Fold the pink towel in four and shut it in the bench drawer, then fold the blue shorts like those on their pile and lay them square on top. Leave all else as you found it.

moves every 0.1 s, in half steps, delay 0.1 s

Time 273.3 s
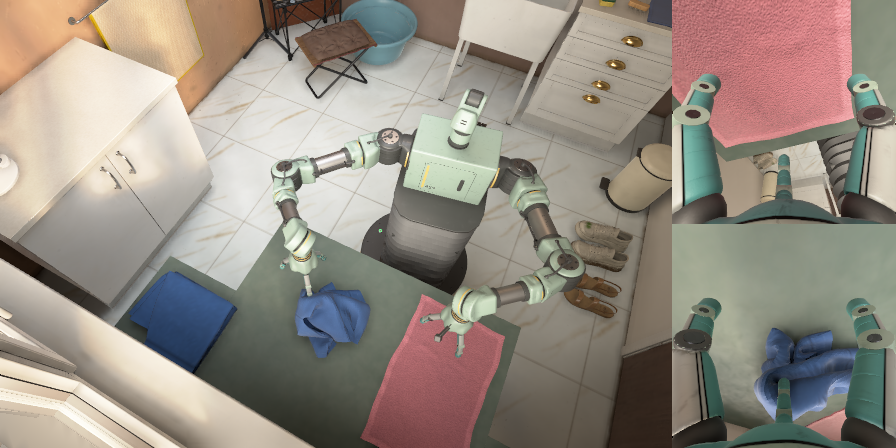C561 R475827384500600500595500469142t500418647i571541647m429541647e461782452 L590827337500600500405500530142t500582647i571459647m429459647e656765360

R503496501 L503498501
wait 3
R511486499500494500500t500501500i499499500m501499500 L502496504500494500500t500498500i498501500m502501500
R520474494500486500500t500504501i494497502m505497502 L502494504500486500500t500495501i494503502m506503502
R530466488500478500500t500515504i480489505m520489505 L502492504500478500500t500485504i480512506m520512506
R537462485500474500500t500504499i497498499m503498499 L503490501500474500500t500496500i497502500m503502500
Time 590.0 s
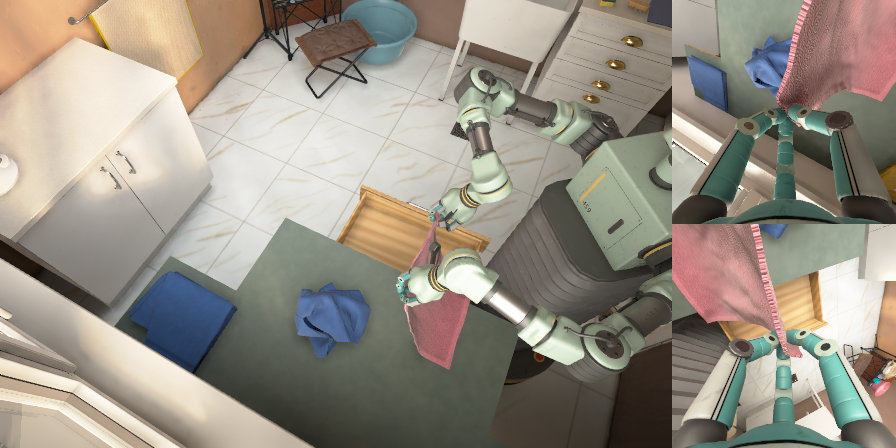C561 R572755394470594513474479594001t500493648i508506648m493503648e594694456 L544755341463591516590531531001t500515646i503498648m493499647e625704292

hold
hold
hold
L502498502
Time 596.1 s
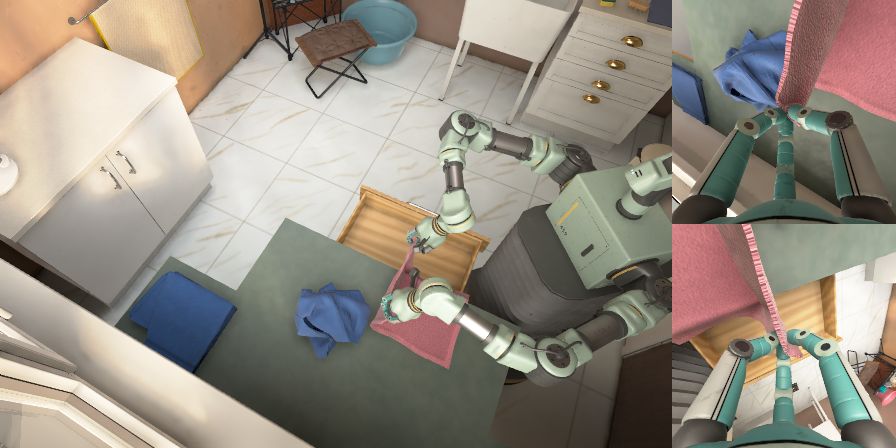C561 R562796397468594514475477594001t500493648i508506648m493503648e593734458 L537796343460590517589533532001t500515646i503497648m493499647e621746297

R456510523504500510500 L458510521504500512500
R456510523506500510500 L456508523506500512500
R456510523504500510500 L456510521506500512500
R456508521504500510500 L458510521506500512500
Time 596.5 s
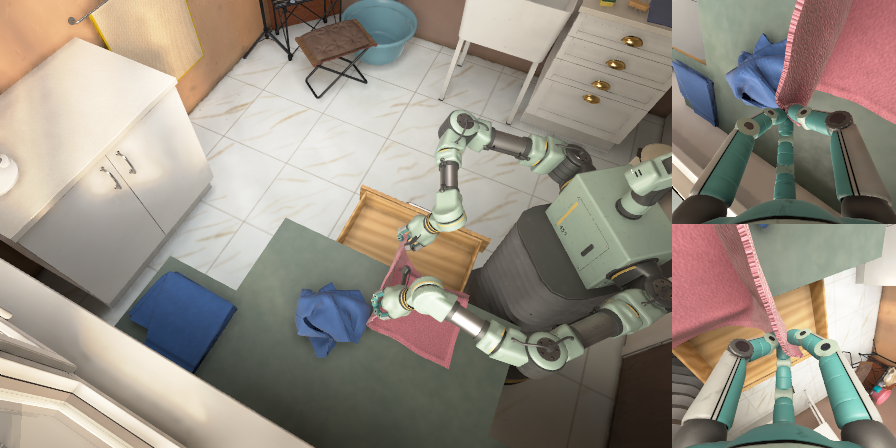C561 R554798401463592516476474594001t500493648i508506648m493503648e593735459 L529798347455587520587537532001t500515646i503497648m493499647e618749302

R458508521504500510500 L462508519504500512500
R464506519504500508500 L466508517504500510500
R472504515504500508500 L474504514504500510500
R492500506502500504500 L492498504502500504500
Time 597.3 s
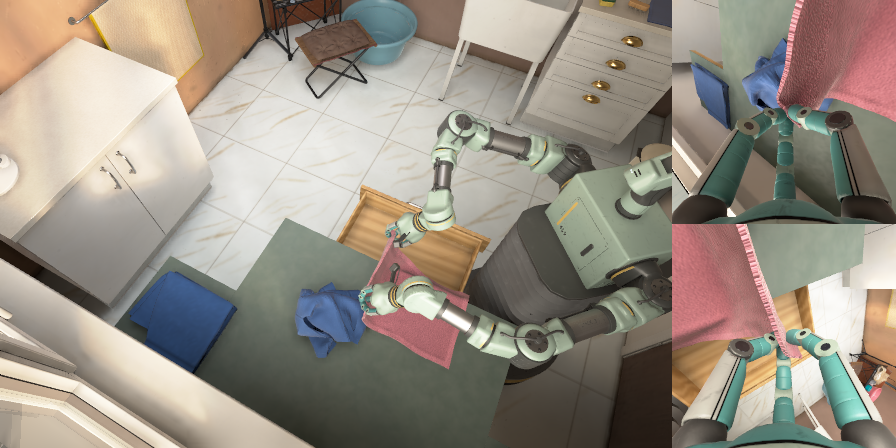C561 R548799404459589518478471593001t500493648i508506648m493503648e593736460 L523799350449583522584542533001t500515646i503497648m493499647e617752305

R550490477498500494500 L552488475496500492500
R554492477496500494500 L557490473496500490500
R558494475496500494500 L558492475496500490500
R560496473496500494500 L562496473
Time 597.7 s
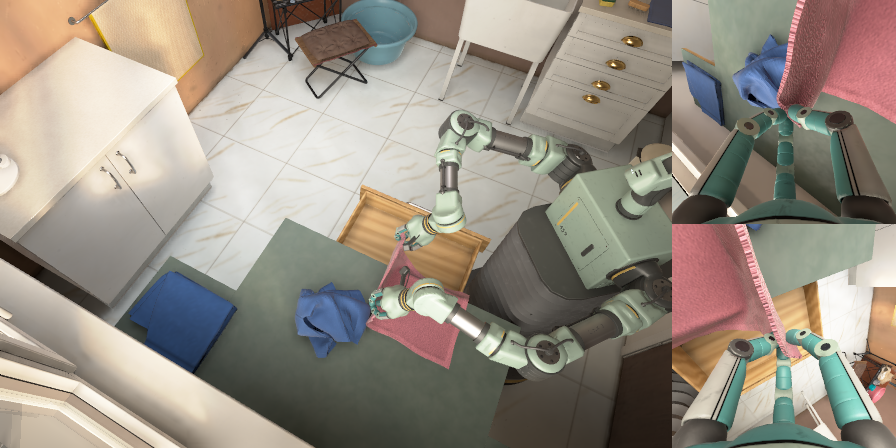C561 R555798401461591517477472593001t500493648i508506648m493503648e593734459 L531798346453586521586540533001t500515646i503497648m493499647e620749298

R565498471498500494500 L565498471498500494500
R567504469 L567506469498500494500
R569510469 L569512469
R569518469500500498500 L569518469
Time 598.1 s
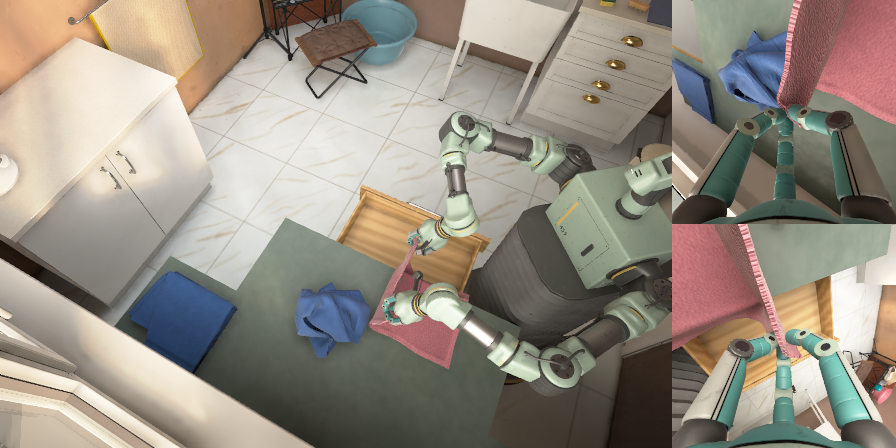C561 R565798396464592516476475594001t500493648i508506648m493503648e593734456 L540798342456588519587537532001t500515646i503497648m493499647e624747289

R571524469 L571522469
R569526469498500498500 L569526469500500498500
R569528471 L569528471
R567532471e491534460 L567532471
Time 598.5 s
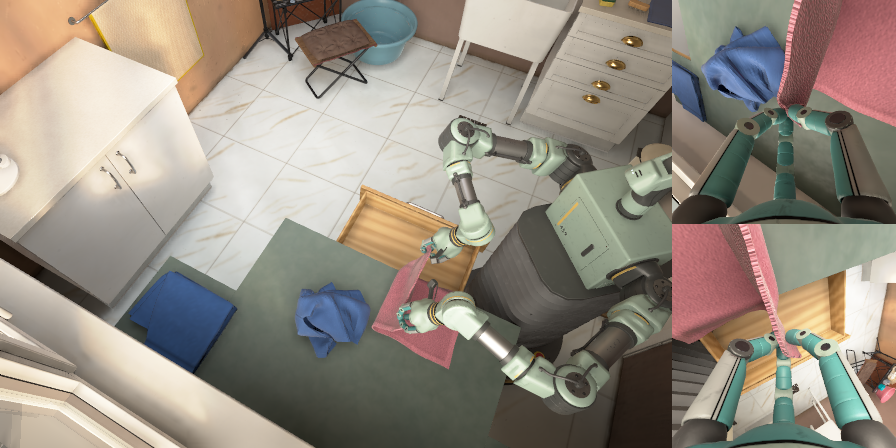C561 R577802390465592515475475594001t500493648i508506648m493503648e591736449 L552802336457588519588536532001t500515646i503497648m493499647e633749278

R564536473500500498500 L564536473
R562540473 L562540473
R560542475 L560542475
R556542477 L556542477
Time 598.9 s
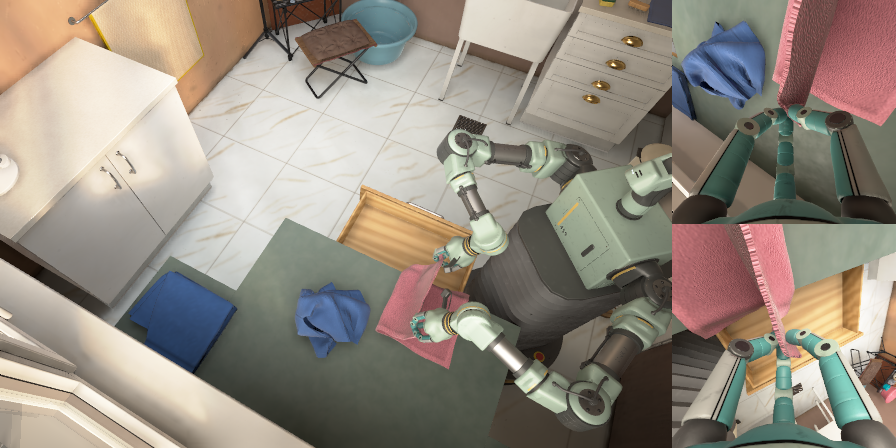C561 R587808385465593515475475594001t500493648i508506648m493503648e590741442 L562808331457588519588536532001t500515646i503497648m493499647e639753270

R552544479 L554542479
R548542481500500502500 L550542481
R544544483 L548542481
R542542485 L544542483
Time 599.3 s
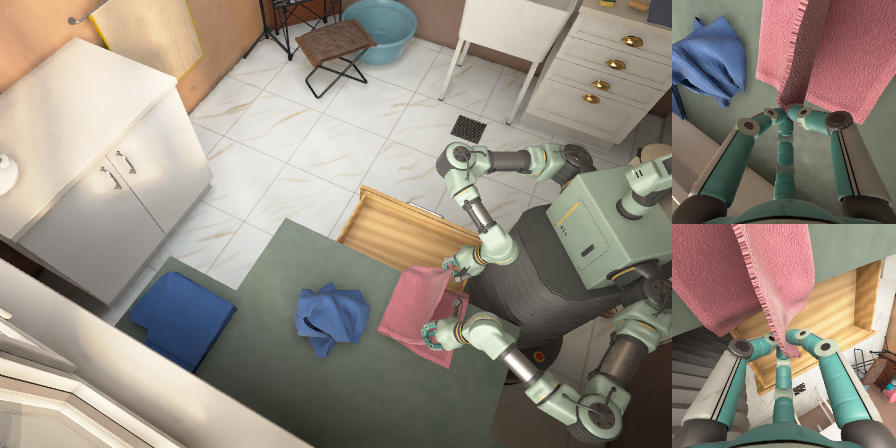C561 R595816382465592515476475594001t500493648i508506648m493503648e590746435 L571816327457588519588535532001t500515646i503497648m493499647e645757265

R538542487 L540540485500500502500
R534540489 L538538487
R530536491 L534536489
R526534492500500502500 L530534491
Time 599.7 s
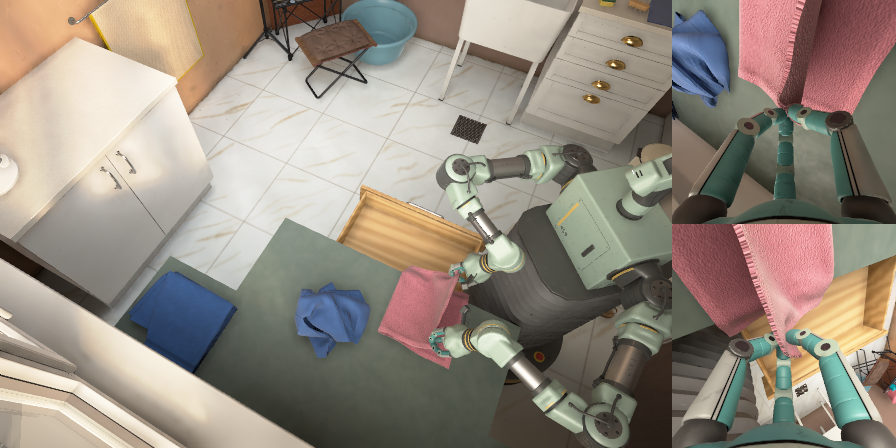C561 R601822379465592515476475594001t500493648i508506648m493503648e590750430 L576822325457588519588536532001t500515646i503497648m493499647e649760262

R522528494 L526530492
R516520496
L510508498
L504500500500500502500
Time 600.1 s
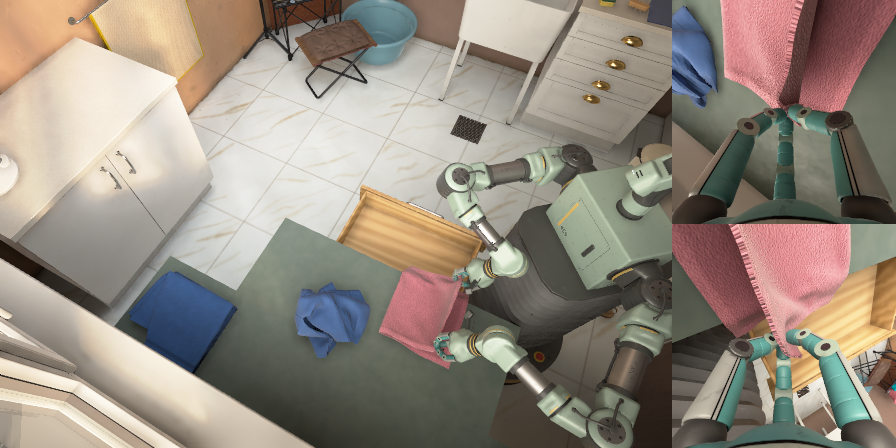C561 R604827378464592516476475594001t500493648i508506648m493503648e590754426 L581827323457588519588536532001t500515646i503497648m493499647e653763260

hold
hold
hold
hold
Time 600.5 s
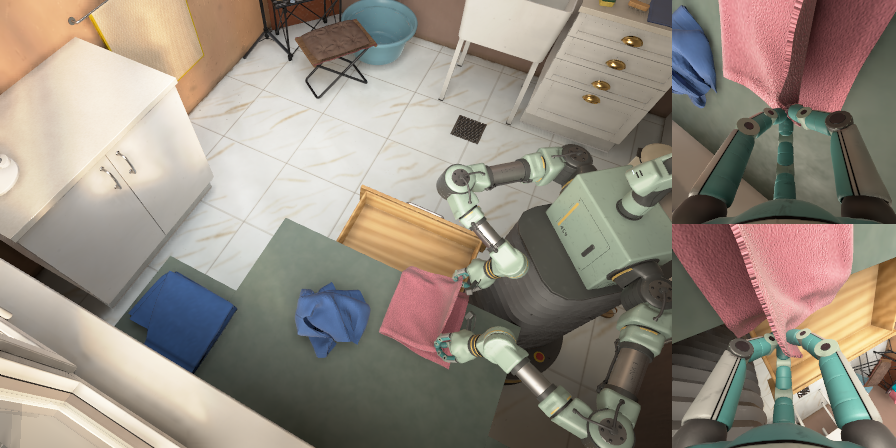C561 R604828378464592516476475594001t500493648i508506648m493503648e591754426 L581828323456588519587537532001t500515646i503497648m493499647e653763260

R502498504
R502498506 L500498504
hold
hold
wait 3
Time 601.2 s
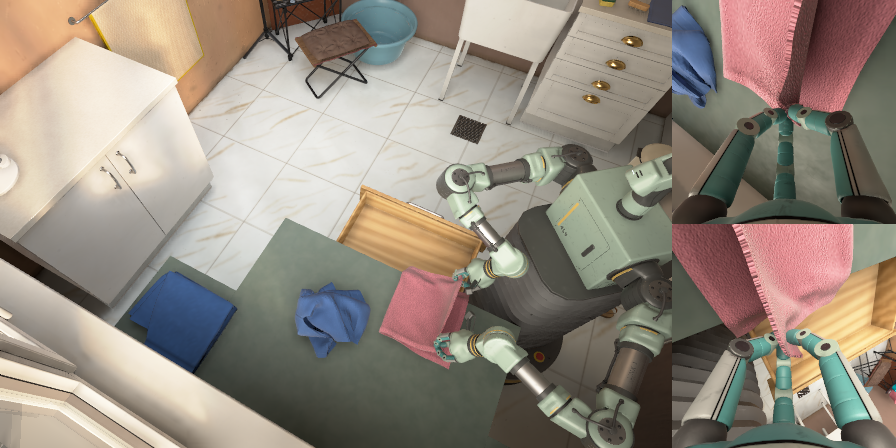C561 R604828378464592516476475594001t500493648i508506648m493503648e590755426 L580828323456588519587537532001t500515646i503497648m493499647e653763260

R506506500 L508504500
R512514498 L514512498500500502500
R520526494502500502500e504510474 L520522494
R524532492e507510466 L524528492502500504500
R528536493502500504500 L526530490
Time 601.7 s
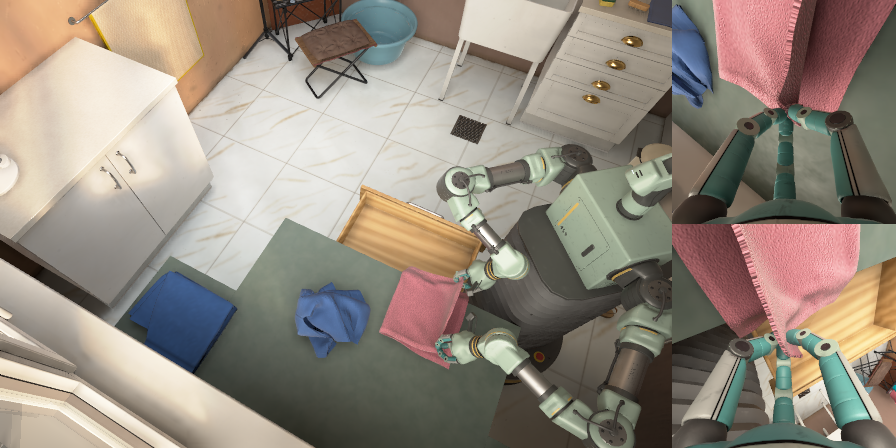C561 R607831377463592516476474594001t500493648i508506648m493503648e591756423 L583831322455587519587537532001t500515646i503497648m493499647e655765259

R528538491e511518462 L528534491502500504500
R528538493500500504500e513514458 L528532491502500504500
R526536492 L526532492502500504500
R524532492500500502500 L526530492
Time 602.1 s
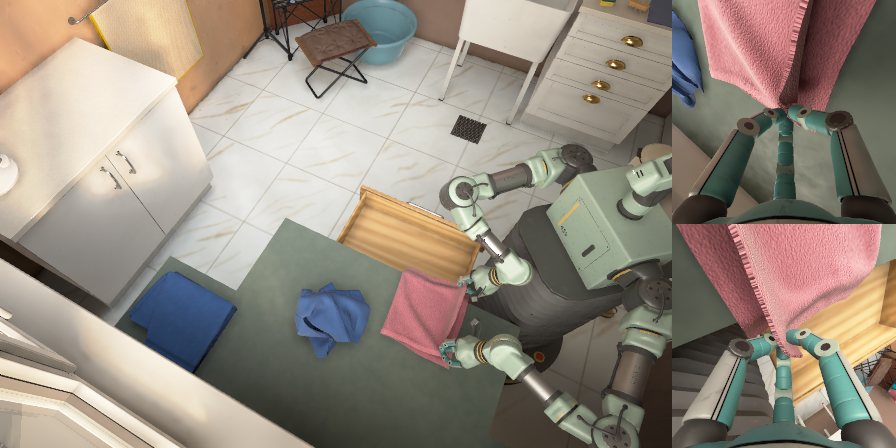C561 R611838375462591517477473593001t500493648i508506648m493503648e593758416 L587837320453586521586539533001t500515646i503497648m493499647e659769257

R522526494500500502500 L522524494500500504500
R516518496 L514516498500500502500
L508506500
L504500502
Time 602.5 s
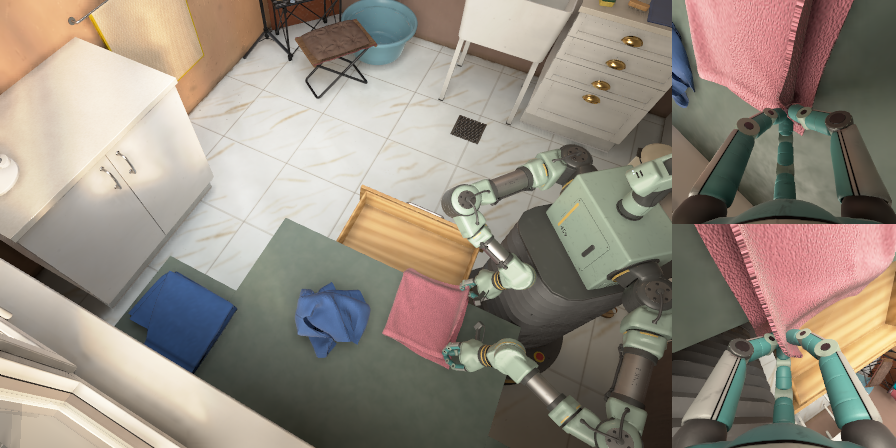C561 R613841374461590517477473593001t500493648i508506648m493503648e594761413 L589840319452585521586540533001t500515646i503497648m493499647e662771256

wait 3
Rt500527481i465479468m534481468 Lt500475485i468519469m533516470
Rt500508492i483490486m515492486 Lt500490493i487508486m515505486
Rt500486498i508504497m490506497 Lt500507499i513494497m491492497
Rt500479499i517509498m481512498 Lt500514501i522489499m482487499
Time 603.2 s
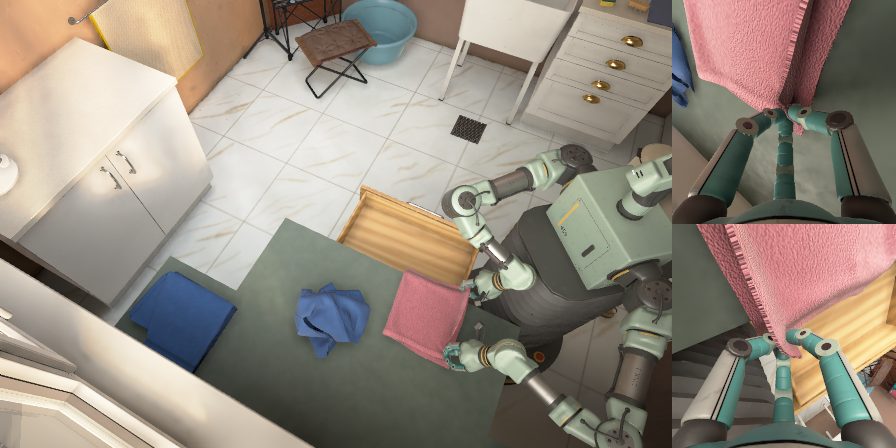C561 R614842374461590517477473593002t500491646i509505647m493503647e594761413 L589840319452585521586540533002t500514645i503496647m493498646e662771256

Rt500476501i520512500m478515500 Lt500516503i524488501m480487501
Rt500486501i515508501m484510501 Lt500510502i516491502m486491502
Rt500496501i506503501m494504501 Lt500503501i506497501m495497501
Rt500501500m500500501
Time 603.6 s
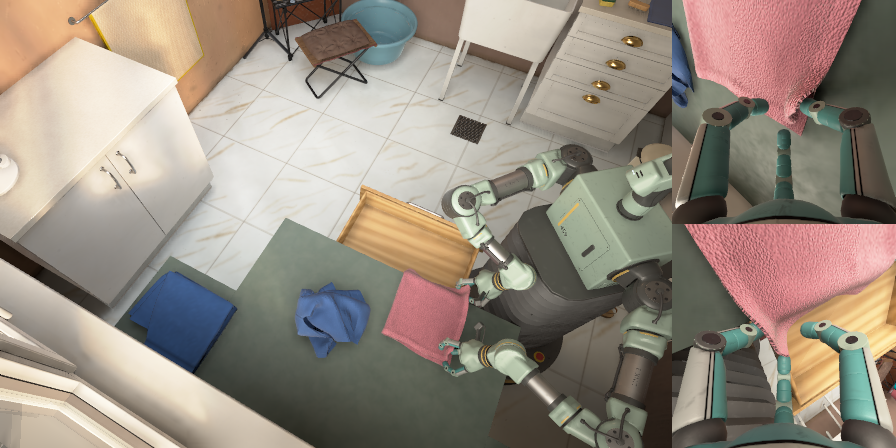C561 R614842374461590517477473593047t500468646i527515646m473516646e594761413 L590840319452585521586540533043t500530647i526485646m475485646e662771256

Rt500504499i494497499m505497499 Lt500499500i499501500
Rt500511496i486492495m513492495
Rt500513496i483491493m515491494 Li499500500
Rt500507498i491495497m509495497
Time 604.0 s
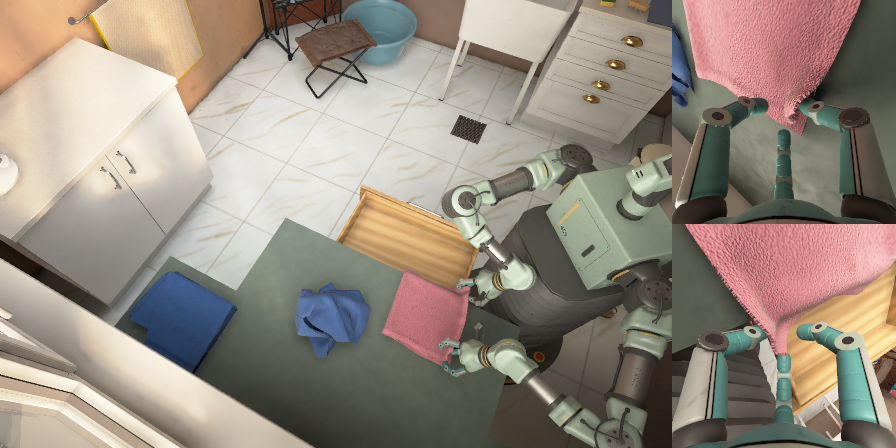C561 R614842374461590517477473593030t500476644i519511644m480511644e594761413 L589840319452585521586540533042t500529647i525486647m475485647e662771256

Rt500501501i499499501m501499501
Ri503502503m497502503
Rt500498502i504502503m496502503
Ri503502502m497502502 Lt500501500i501499500m499500500
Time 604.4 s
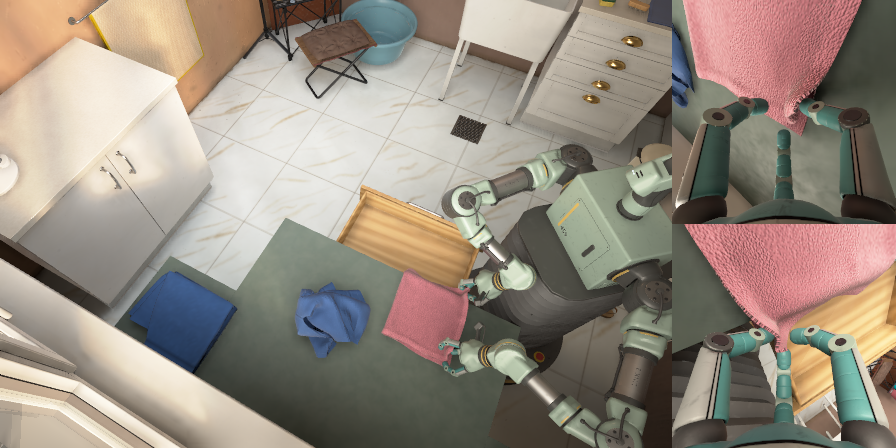C561 R614842374461590517477473593022t500479645i515509644m484509644e594761413 L589840319452585521586540533042t500529647i525486647m475485647e662771256

R508494502t500497501i504502501m496502501 L508494498
R518490500t500496501i505503501m496503501 L516488492t500503500i503499500m498499500
R526484500t500489501i511506501m490506501 L524482484
R532480501t500495501i506503501m495503501 L530476483t500502500i502499500m498498500
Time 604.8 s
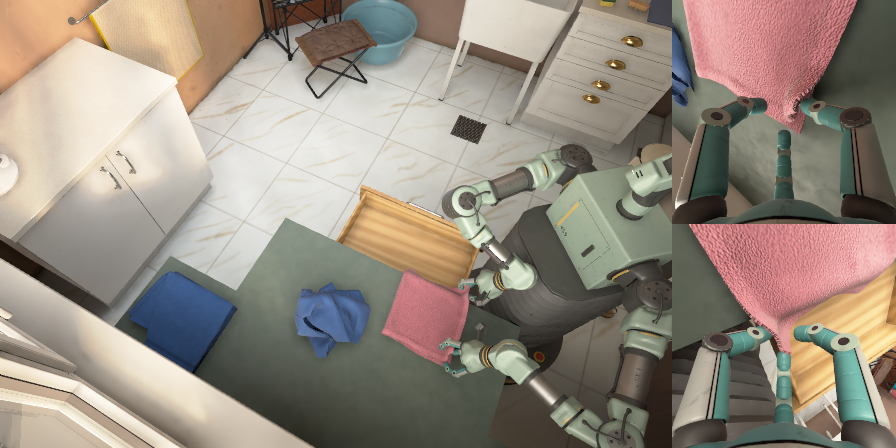C561 R615841374461591517477473593035t500473646i521512646m478513646e595761411 L591839318452585521586540533046t500531647i527485647m473485647e664770255

R528476503t500492501i509505501m492505501 L526472484500498498500t500502500i502499500m498498500
R522472504500500496500t500497500i504502500m496502500 L518468492500496496500t500502500i502498500m497498500
R514468508498500492500t500495500i505503500m495503500 L508462496500492492500i502499500m498499500
R508464512496500488500t500498500 L504458502500490488500t500502500i502499500m498499500
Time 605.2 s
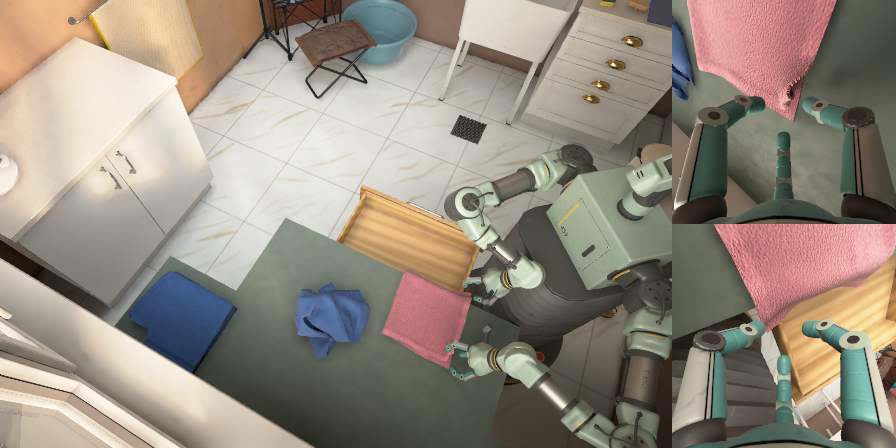C561 R619837374462591517476473593049t500467647i528516646m472516646e595759410 L594836316453586521586539534051t500533647i529483647m471483647e667768253

R504458514494502488500t500498500 L502454504500486484500
R502452514492502486500t500498500i502501500m498501500 L502452508500486482500t500502500i501499500m498499500
R500448514494500486500 L502450508498484482500
R500446514494500486500i501501500 L502446508498484482500t500502500i501499500
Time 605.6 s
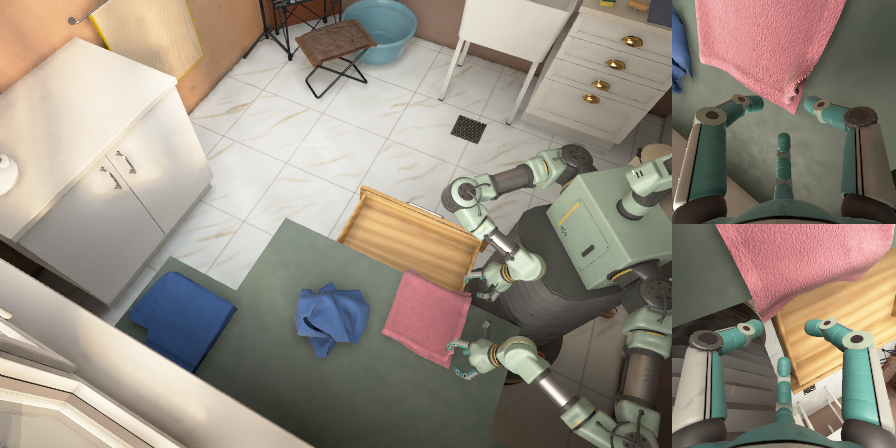C561 R620831376468594514475478594055t500464647i531518646m469518646e593756415 L595829316459589518586531540055t500535647i530482647m469482647e665764254

R496446514494500488500t500499500 L502446510498486484500
R494444516494500488500i501501500 L502446512500486484500i502499500m499500500
R490446516494500488500m499500500 L502448512500486484500
R488446514494500488500 L502450512500488486500t500501500
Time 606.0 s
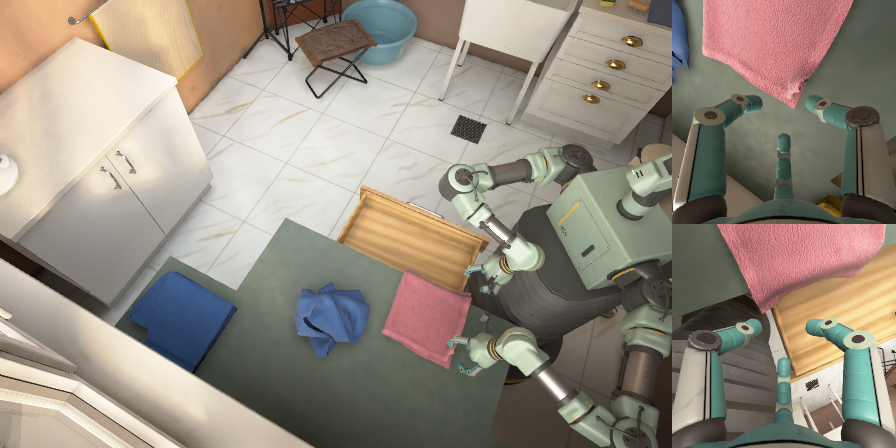C561 R619822378476596511473483595058t500463647i532519646m468518646e591750425 L595820317467593514585523548058t500537647i532481647m468482647e659757256

R488450514496500490500 L500454512500490488500
R488456512496500492500e495486542 L502458512500492490500
R492470508498500494500 L502470510500494492500
R496482506
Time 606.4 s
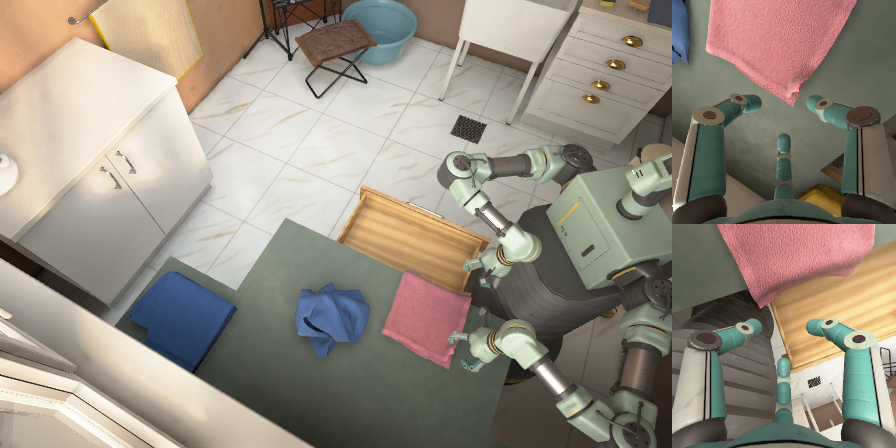C561 R617815380481598508473486595058t500463647i532519646m468518646e590747432 L595813319472595513583517553059t500538647i532481647m468482647e656753258

hold
hold
hold
R498490504498502502500t500499500i501500500m499501500 L502490506502494502500m499499500
R492484506496504504500t500498500i501501500 L502482510504488502500t500501500i501499500m498499500
